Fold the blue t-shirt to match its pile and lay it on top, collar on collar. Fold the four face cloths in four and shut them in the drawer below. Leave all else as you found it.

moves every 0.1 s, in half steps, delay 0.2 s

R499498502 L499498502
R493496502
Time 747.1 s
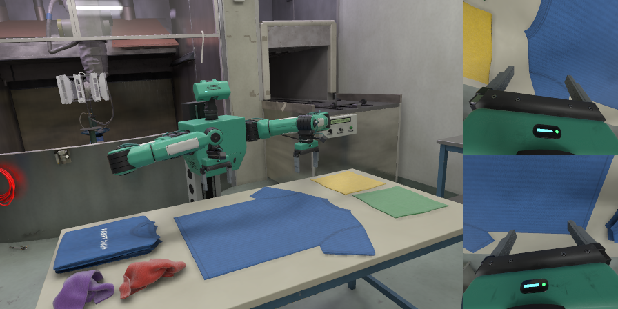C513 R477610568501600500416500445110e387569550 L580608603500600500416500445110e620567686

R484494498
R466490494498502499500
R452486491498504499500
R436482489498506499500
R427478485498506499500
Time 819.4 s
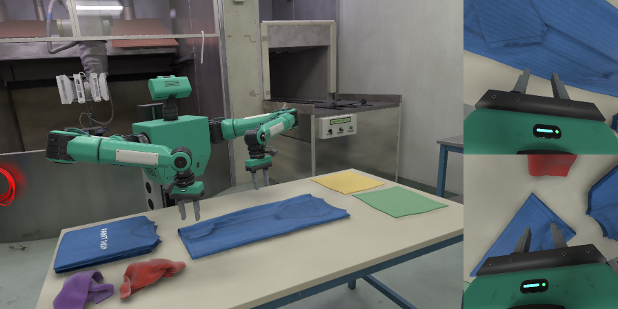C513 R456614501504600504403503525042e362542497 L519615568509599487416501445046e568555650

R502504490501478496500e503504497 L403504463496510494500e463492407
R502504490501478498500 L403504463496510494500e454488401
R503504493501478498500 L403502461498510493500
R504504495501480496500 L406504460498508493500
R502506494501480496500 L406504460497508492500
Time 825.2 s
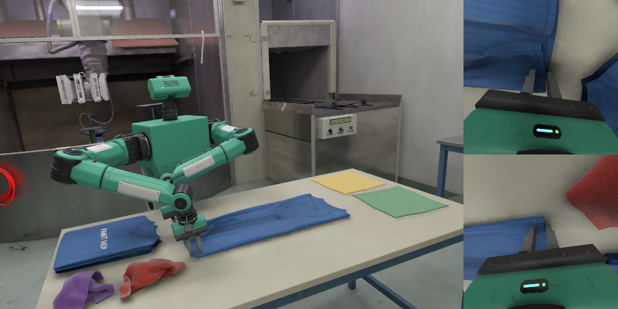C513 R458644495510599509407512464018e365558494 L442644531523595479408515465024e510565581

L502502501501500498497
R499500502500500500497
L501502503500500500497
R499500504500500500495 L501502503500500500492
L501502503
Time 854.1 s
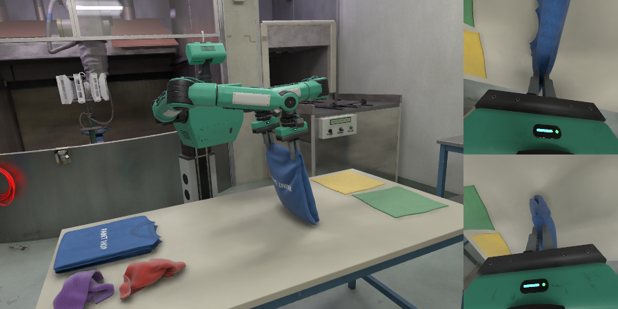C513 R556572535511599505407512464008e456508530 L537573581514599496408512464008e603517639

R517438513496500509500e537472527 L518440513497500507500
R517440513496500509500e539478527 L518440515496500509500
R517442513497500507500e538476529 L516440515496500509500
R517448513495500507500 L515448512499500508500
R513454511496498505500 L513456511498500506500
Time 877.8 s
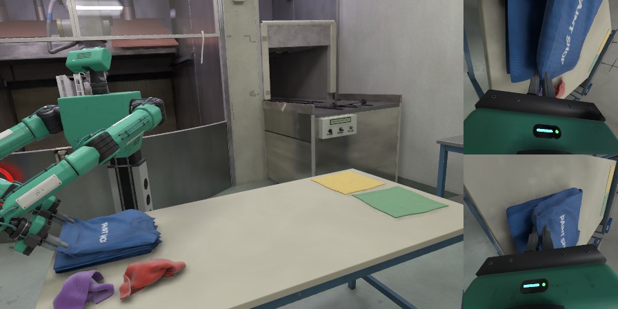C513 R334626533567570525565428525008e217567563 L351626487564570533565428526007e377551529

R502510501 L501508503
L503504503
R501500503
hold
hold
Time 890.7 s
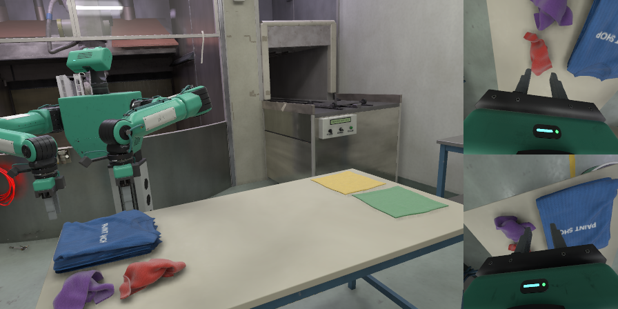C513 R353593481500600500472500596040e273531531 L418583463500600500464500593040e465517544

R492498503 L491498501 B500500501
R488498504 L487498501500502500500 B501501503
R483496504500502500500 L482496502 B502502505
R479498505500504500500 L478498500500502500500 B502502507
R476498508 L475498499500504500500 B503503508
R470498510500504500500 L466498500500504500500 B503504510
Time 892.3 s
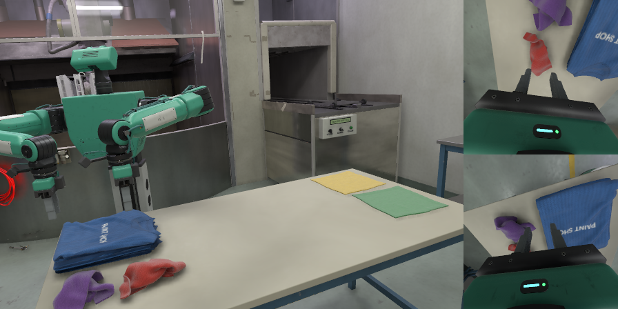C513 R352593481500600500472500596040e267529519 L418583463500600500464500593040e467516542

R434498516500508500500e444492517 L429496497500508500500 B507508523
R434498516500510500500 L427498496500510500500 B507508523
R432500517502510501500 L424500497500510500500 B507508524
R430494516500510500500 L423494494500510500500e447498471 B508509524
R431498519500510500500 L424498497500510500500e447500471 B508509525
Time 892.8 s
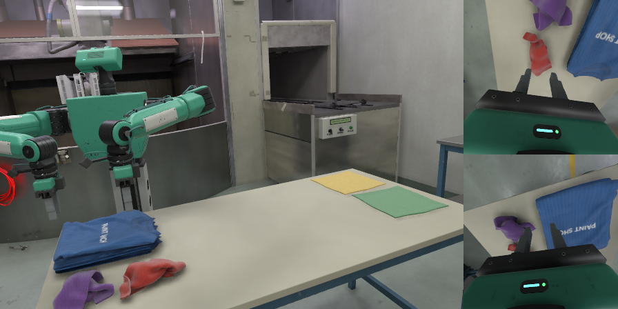C513 R352593481500600500472500596040e265528513 L418583463500600500464500593040e469517541

R431498519500510500500 L424498497500510500500e448504474 B508509525
R429500518502510501500 L424500497500508500500e446510473 B508508525
R430496516500510500500 L423498494500508500500e443504474 B508508524
R430498516500508500500 L423498494500510500500 B507508524
R432498517499508502500 L427498496497510501500 B507509524
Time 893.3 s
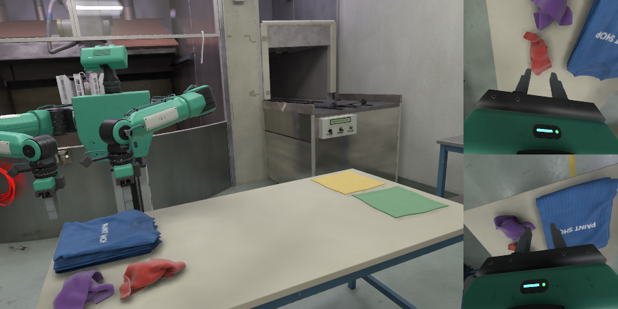C513 R353593481501600500472500596040e263527508 L418583463500600500463500593040e469516541

R433498518501510503500 L428498498497510501500 B507509524
R438496517502510501500 L432498498500510500500 B507508523
R440498518500508500500 L433498496500508500500e445504477 B507508522
R439500515500508500500 L431498495500508500500e446502479 B507508521
R441498514500508500500 L435498497499508502500e451504482 B507507521
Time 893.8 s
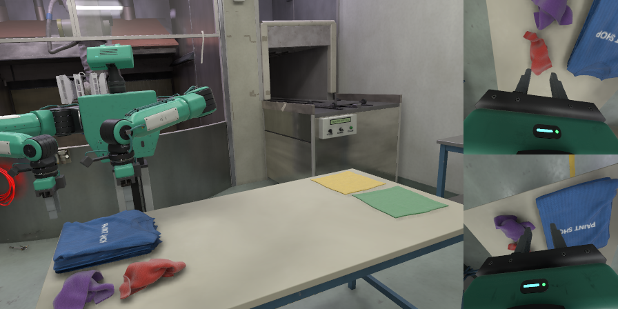C513 R353593481500600500472500596040e263527505 L419583464500600500464500593040e469517542

R445498516500508500500 L441498499499508502500 B506506520
R449498515499508502500 L445498498500508500500 B506506519
R452498514499506502500 L447498499498506499500 B506506517
R455496511500506500500 L452498497498506499500 B505506516
R459498512502506501500 L456498498500506500500 B505506515
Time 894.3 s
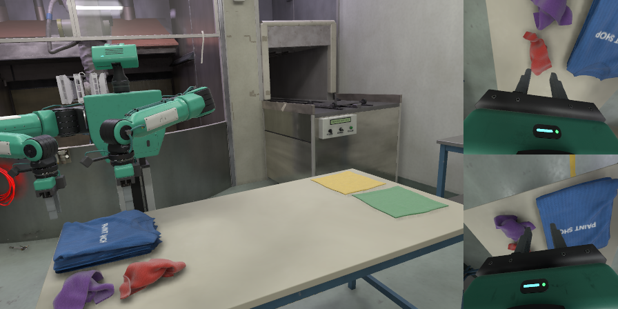C513 R353593481500600499471501596040e263528504 L419583464500600500463500593040e468518543

R462498511502506501500 L460498500500506500500 B504505514
R467498509500504500500 L464498499 B504504512
R471498508500504500500 L466498500500504500500e469502492 B503504511
R475498510499504502500 L472496500500504500500e472500494 B503503509
R480496507 L480498501e477504493 B503502508
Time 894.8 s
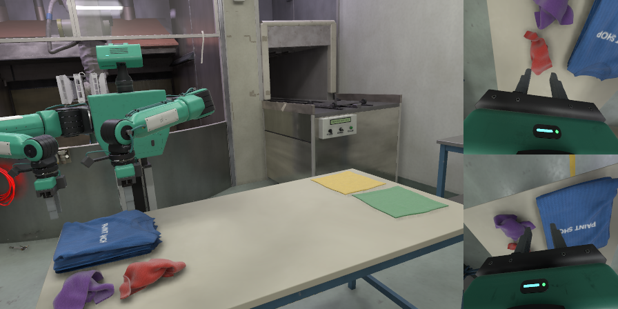C513 R354593480501600500471500596040e264529504 L419583464500600500463500593040e467519543

R485496507500502500500 L484498503499502502500e483504494 B502502506
R490498505 L487498501 B501502504
R494498504500502500500 B501501502
R497498503 L499498504
hold
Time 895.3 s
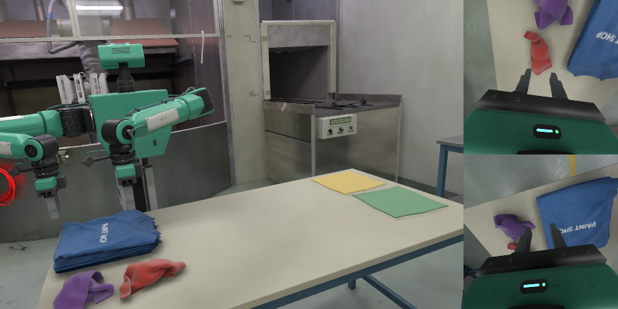C513 R354593481500600500471500596040e264529504 L420583464500600500463500593040e467519544

hold
hold
hold
R506498496500496500496 L503500508500498500492
R510498485500490500500 L506504513500496500500
R517500472500482500500 L510510519498494499493
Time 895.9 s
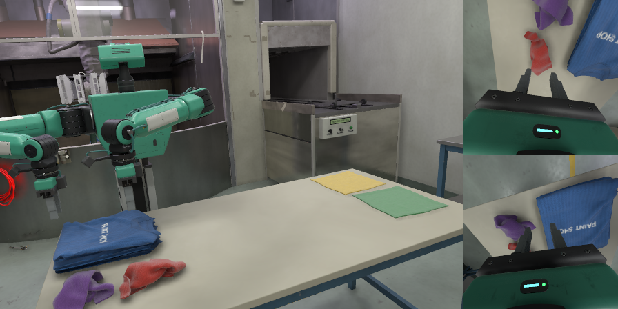C513 R354593480500600500471500596038e264529504 L420583464500600500463500593040e468519544

R524500464500476500500 L512514524498492499500
R531502456500470500500 L517518530498488499500
R536502450498466499500 L519522535499486497500
R541504449498464499500 L520524533499486497500
R542508452498464499500 L518526532498486499500
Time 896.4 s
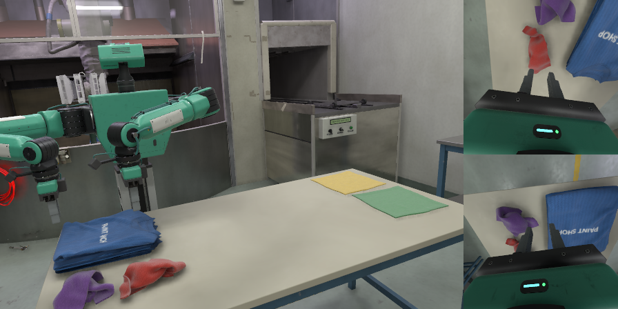C513 R360594470500600501452499587036e273529498 L423587469500600498455502589030e476519547

R542510456500464500500e552502470 L516528532498484499500
R543510459500464500500e556498472 L516528532499484497500
R545512461498464499500 L515528529499484497500e516504508
R543514465498464499500 L515532529498484499500e515508506
R544514469500464500500 L514532526498484499500e513508505
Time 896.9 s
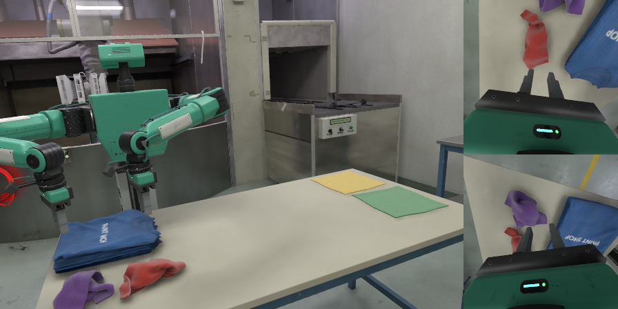C513 R371597457500600501425499566036e286529490 L427595477503600497443504582030e483520550

R545516472500464500500 L510534523499484497500e509516504
R547516473498464499500 L508534518499484497500e503520499
R547518477498464499500 L504536517499484497500e499520497
R546520481498464499500 L504538512498486499500e499522497
R545520483500464500500 L502540511498488499500e497522497
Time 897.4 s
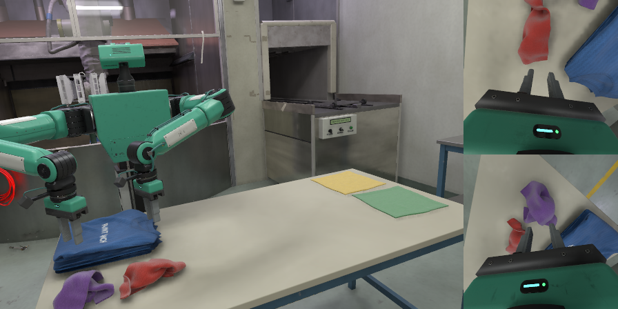C513 R384602448500600500407500537036e300532485 L430605482505600496431506572030e486523551

R546522485500464500500 L503540510498490499500
R547528490499464497500 L501542509498492499500
R550536493499464497500 L501542509498492499500
R553542495500464500500 L500542506498492499500
R558550500500464500500 L500542506498492499500
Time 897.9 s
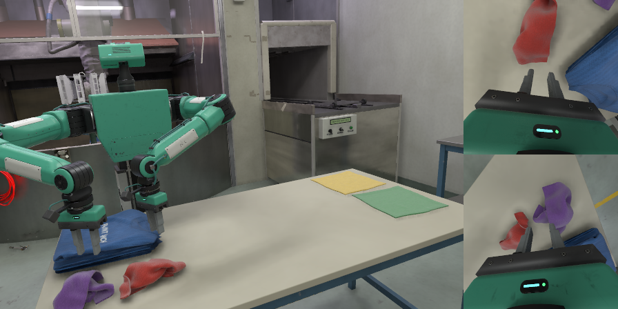C513 R396609444500600500400500503036e314536483 L431617484506600495424508565030e486529551

R559552503498464499500 L502540505498492499500e488524493
R552550505498468499500 L502536505500494500500
R545542506498474499500 L499530504500496500500
R532532506498480499500 L499522504498496499500
R521520506498486499500 L500514504
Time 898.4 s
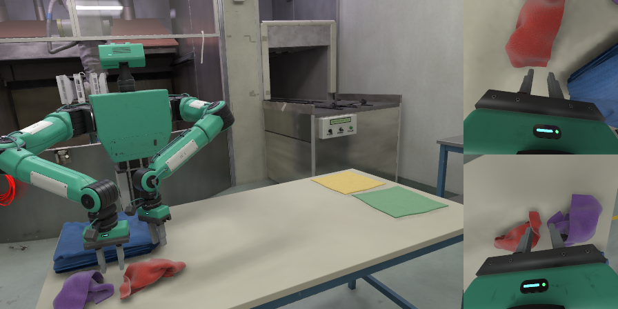C513 R411623443500600501404500471036e330544482 L431628485507600495420508559030e484535550

R511508504
hold
R501496503500500500500
hold
hold
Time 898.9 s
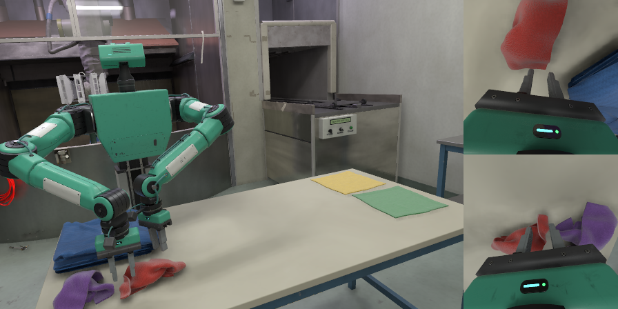C513 R415627444500600500407500463036e333546483 L431631485507600495419509558030e483536550

hold
L503498503
R503496503 L505498504
hold
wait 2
R500506504 L499506502
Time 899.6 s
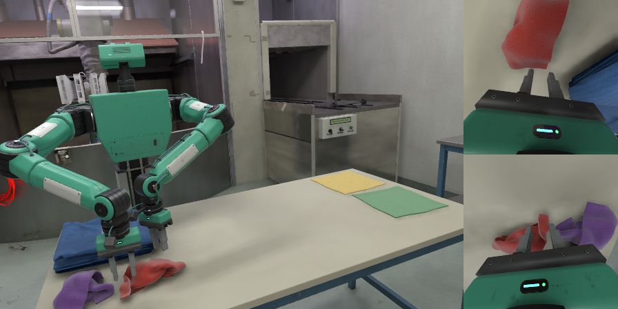C513 R415627444500600500407500463036e334546483 L431631485507600495419509558030e484536550

R500516504 L499516502
R499530502 L497530503500498500500
R499538502 L497540503
R499544504 L497546503e484532496
R499542502 L497544501e482530496
R499532502 L497534501499498502500e486526497
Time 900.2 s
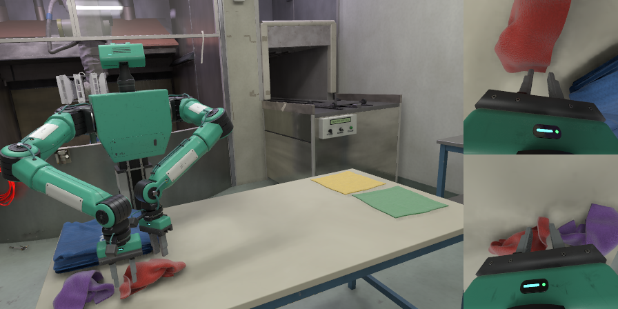C513 R415634444500600500407500463036e336551484 L431638485508600495419509557030e481542549

R499520504 L497520501e490520498
L499508504500500500500
R500500504
hold
hold
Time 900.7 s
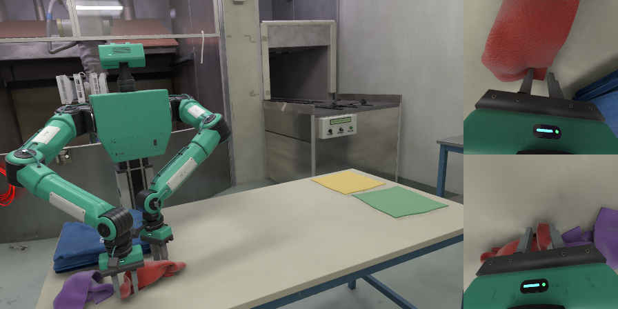C513 R415641444500600500407500463036e337553485 L430644484507600495418509557030e480545549

hold
R499502502500500500497 L500504504500500500497
R497504501
R499504502500500500497 L501504503500500500497
hold
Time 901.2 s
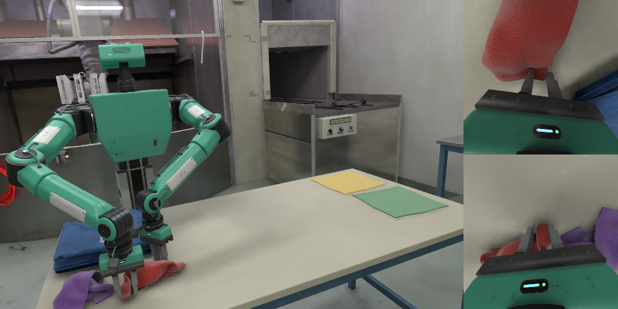C513 R415642444500600500407500463033e337554485 L430644485507600495418509557027e480545549

R501498503500500500497 L500504504502500501497
hold
R499498502500500500497 L500504504500500500497
R499498502
R499498502500500500497 L500504504499500502497
